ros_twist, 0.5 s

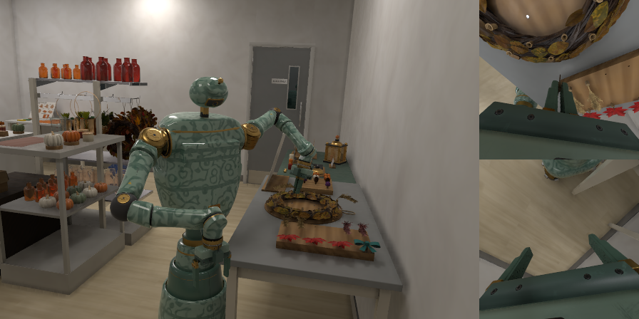R 433 -194 29, 0 0 -100, 0 100 0, 110. L 181 470 161, 0 -26 -97, 100 -3 1, 7. Base. Camera 1323 -789 683, -77 60 -22, 61 79 4

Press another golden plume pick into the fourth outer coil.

right_twist: {linear: {x: 0.000, y: 0.000, z: 0.000}, angular: {x: 0.00, y: 0.00, z: 0.00}}
right_gripper: {position: 0.110}
left_twist: {linear: {x: -0.036, y: 0.005, z: -0.074}, angular: {x: -0.01, y: 0.00, z: -0.23}}
left_gripper: {position: 0.005}
cmd_vel: {linear: {x: 0.000, y: 0.000}, angular: {z: 0.000}}
